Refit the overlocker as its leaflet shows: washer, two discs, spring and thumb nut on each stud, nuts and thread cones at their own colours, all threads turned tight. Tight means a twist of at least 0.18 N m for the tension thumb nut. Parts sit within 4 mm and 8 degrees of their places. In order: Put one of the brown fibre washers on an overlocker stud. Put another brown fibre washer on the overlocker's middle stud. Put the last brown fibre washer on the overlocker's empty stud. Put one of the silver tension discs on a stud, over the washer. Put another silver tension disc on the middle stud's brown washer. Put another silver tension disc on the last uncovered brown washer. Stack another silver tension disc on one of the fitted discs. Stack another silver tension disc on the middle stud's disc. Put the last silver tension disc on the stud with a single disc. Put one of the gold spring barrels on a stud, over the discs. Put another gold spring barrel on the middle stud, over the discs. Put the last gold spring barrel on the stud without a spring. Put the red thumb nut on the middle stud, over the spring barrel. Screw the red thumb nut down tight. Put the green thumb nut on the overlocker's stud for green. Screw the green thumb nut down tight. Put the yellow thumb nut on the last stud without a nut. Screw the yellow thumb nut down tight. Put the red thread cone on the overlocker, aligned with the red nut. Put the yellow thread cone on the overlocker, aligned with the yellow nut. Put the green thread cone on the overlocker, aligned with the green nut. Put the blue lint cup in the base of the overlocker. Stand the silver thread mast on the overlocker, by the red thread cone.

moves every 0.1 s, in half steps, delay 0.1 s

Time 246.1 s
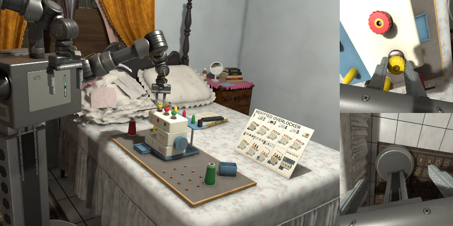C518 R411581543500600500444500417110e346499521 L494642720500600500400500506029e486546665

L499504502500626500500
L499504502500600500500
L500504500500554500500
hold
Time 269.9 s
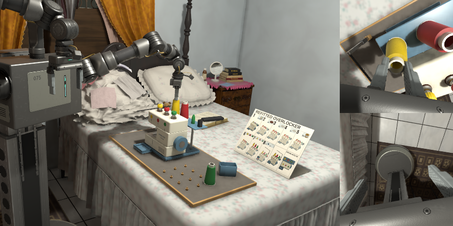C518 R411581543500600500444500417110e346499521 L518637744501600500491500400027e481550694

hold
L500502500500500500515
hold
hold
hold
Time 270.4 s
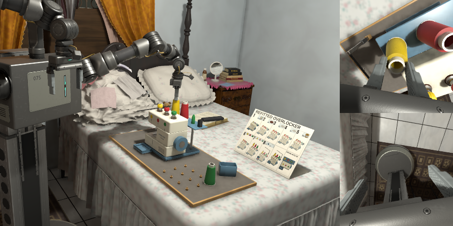C518 R411581543500600500444500417110e346499521 L518637744501600500491500400042e481550695

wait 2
L498490499
L498468499
L501452498
L500448500
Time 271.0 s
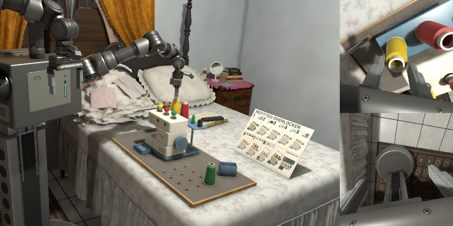C518 R411581543500600500444500417110e346499521 L518633744501600500490500400042e479546694

L497464501
L500482500
L501498498
hold
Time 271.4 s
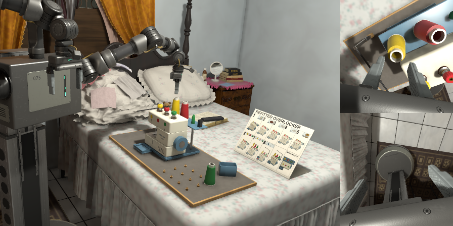C518 R411581543500600500444500417110e346499521 L518626744501600500491500400042e478544695

hold
hold
B505500497
B513500492
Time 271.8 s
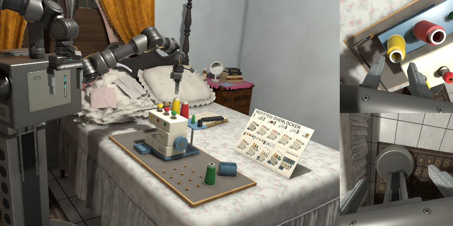C518 R411581543500600500444500417110e347499521 L518626743501600500491500400042e479544694

B522500487
B531499481
B540499475
L505502493 B548499472
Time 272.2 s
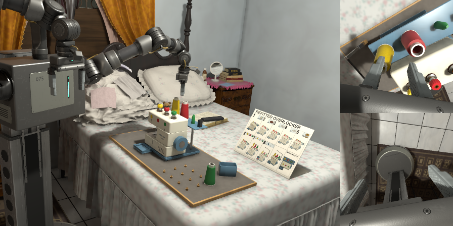C518 R415581537500600500441500419110e350499516 L530626733501600499487500401042e488544685

R501504496 B554499470
B560498464
B563498461
B567497460
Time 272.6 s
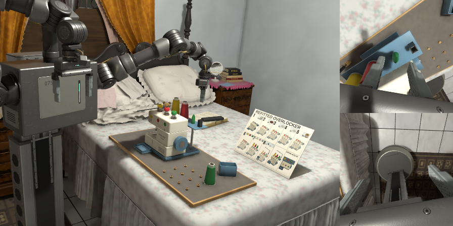C518 R427581514500600500433500426110e361499499 L563626696501600500476500403042e518544649

B570497459
B570497458
L482492512 B569497460
B568497461
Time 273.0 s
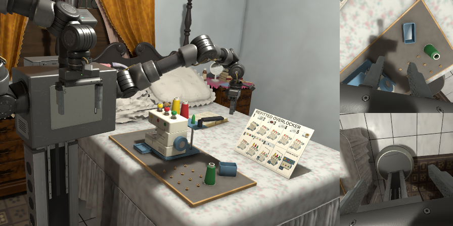C518 R437581486500600500424500435110e367498481 L595626650500600500464500407042e545543610

B564498463
B559498464
B554498468
B548498472
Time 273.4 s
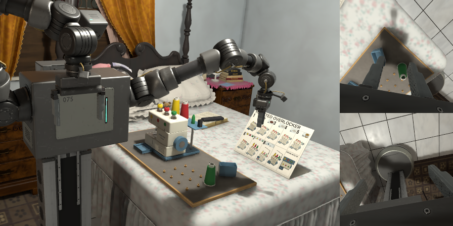C518 R444581463500600500418500443110e372499468 L617627611500600500455500411042e560543582

B540499478
B531499483
R500500507 L497502508 B523499487
B514499492
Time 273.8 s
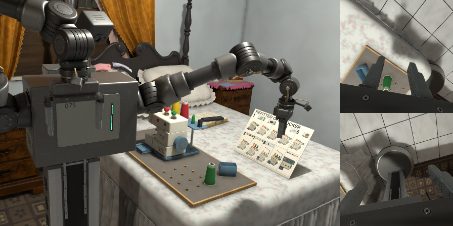C518 R445581446500600500414500449110e375498456 L629626581500600500449500414042e571543556

B506500499
B500500507
B499500518
B500500530
